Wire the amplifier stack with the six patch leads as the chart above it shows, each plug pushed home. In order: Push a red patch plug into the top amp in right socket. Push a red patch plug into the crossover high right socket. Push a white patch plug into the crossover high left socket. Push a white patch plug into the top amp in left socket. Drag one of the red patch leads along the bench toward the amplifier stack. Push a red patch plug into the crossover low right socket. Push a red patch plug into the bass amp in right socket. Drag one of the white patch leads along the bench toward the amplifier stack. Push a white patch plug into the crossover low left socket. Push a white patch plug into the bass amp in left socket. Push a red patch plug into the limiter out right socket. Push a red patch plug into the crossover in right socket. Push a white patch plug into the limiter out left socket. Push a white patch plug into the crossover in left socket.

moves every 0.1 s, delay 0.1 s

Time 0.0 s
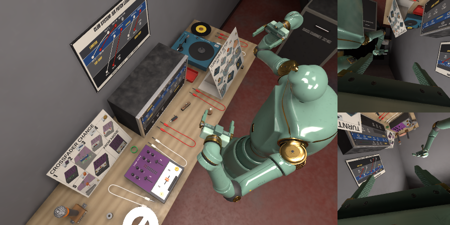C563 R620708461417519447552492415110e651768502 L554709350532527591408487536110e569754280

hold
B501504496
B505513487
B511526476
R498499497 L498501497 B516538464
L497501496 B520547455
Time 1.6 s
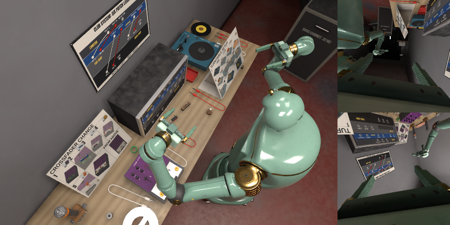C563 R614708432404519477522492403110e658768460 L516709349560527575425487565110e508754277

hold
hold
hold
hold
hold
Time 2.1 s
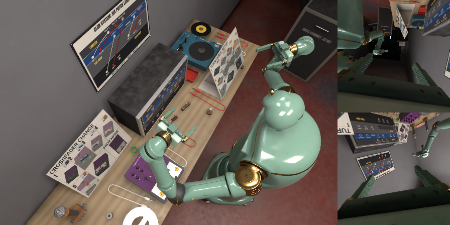C563 R614708432404519477522492403110e658768460 L516709348560527575425487565110e508754277

hold
hold
hold
R499499499500499500500
R497499497499498500500
R494498496498497500500e498501500
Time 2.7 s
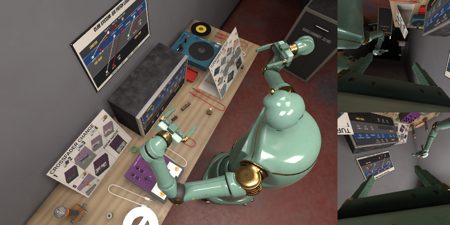C563 R614708431405519476523492403110e657767460 L516709348560527575425487565110e508754277

R491497494497495500500e498501500
R489497491496493499500e497500500
R486496489495491499500e493501501
R484495486493490500500e493501500
R483494483491488500500e493502500
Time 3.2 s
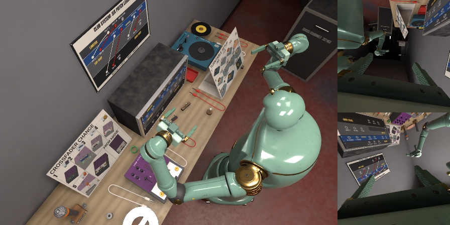C563 R606706425410517459538482409110e655768460 L516709348560527575425487565110e508754277

R482493481490486499500e492502500
R481492479487485498500e490501500
R480491476484484497500e489502499
R479490473481482496500e488503499
R480488472479481495500e487504499
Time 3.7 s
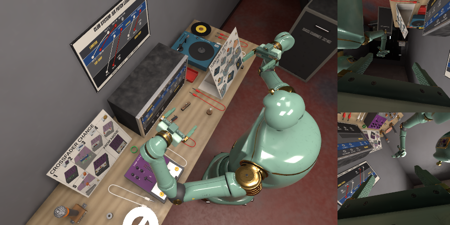C563 R596702414426508434558459430110e650768460 L516709348560527575425487565110e508754277

R480487472476481493500e486504498
R479486473472481490500e486504498
R478486475469480487500e486505497
R475486478467480483500e486505497
R471487481465481480500e486504496
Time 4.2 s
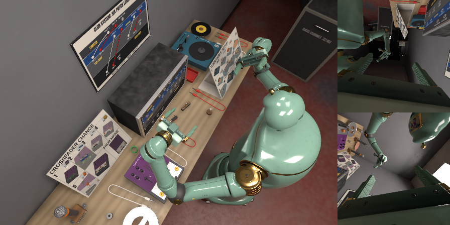C563 R583694399455477414558419492110e642769460 L516709348560527575425487565110e508754277

R465491484463482476500e486505496
R458497488462484471500e486505496
R450505491462486467500e486505495
R444517493462488464500e487505494
R438531492463490460500e488504495
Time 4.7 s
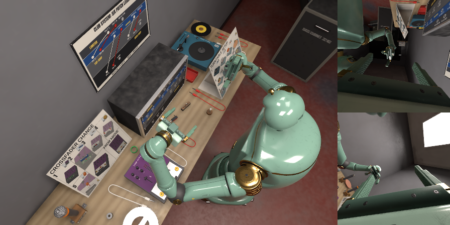C563 R561695394456448427507417555110e634772457 L516709348560527575425487565110e508754277

R434548490465493456500e488504495
R434566488467496453500
R439582486470499451500
R447594485473503450500
R458596488476507452500
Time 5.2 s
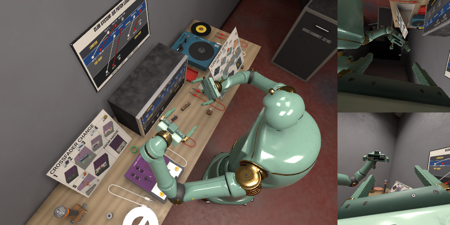C563 R526737386416471454455490589110e627774454 L516709348560527575425487565110e508754277

R469589493479510455500e484498495
R478577499483513459500e482493497
R486563503486515464500e479490497
R492551505489516468500e478490496
R497542507492517471500e477489495
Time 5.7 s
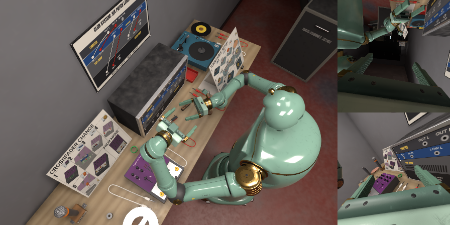C563 R517771386405519476484535592110e618772451 L516709348560527575425487565110e508754277

R502535508495516473500e477488495
R506528508498515476500e478488495
R509523508500515479500e479488494
R511518508502514481500e480488493
R513515507503512483500e482488493
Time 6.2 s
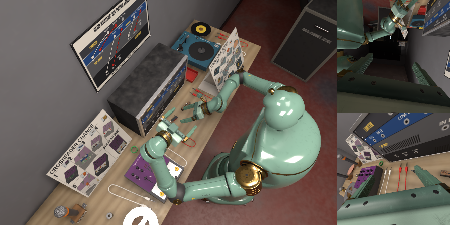C563 R520786390417556500525536590110e607766448 L516709348560527575425487565110e508754277

R514511508505511485500e483489494
R514508508507510487500e484489494
R513505507507508488500e485490493
R512502507507507490500e487490494
R511499506508506492500
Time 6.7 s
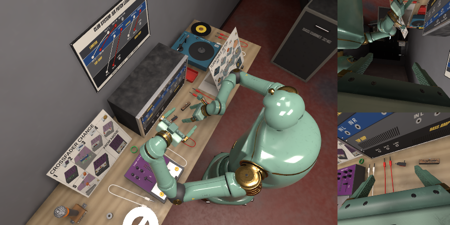C563 R528790395435573522547516587110e600761445 L516709348560527575425487565110e508754277

R509498506507505494500
R507497505506504495500
R506497504506503496500
R505496503505502497500
R504497502504501497500e496498497
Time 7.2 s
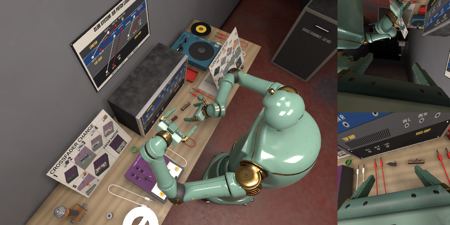C563 R531789397442574533553504585110e595757443 L516709348560527575425487565110e508754277

R503497502503501498500
hold
R500499500501500500500
hold
hold
